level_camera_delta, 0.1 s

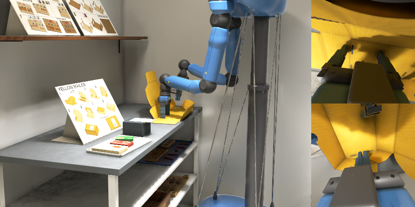R 145 395 2572, -18 98 2, -94 -18 29, 3. L 59 477 2435, 0 100 0, 29 0 96, 94. Base. Camera 492, 0 16 99, 100 0 0

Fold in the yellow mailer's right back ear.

R501486520499500491540 L500511499500501499501 B500500500
